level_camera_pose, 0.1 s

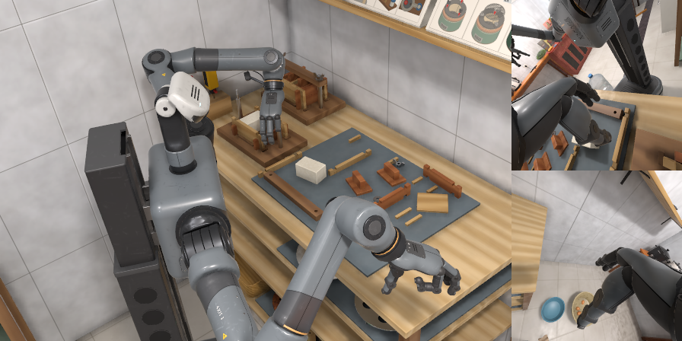R 212 877 751, 1 100 -1, 100 -1 -3, 96, tips 17 -13 122, 29 106 123, 6 107 125, -13 40 67. L -73 1004 1532, 0 100 1, 16 -1 99, 65, tips 17 -6 124, 27 -87 125, 6 -88 125, -13 -41 67. Base. Camera 1163, -7 60 80, 99 12 0
R553719438501600499600499497096t500500500i500500500m500500500r500500500 L482751633500600501516499599065t500500500i500500500m500500500r500500500 B500500500

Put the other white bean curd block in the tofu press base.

L492753625501600500539500592065r500500499
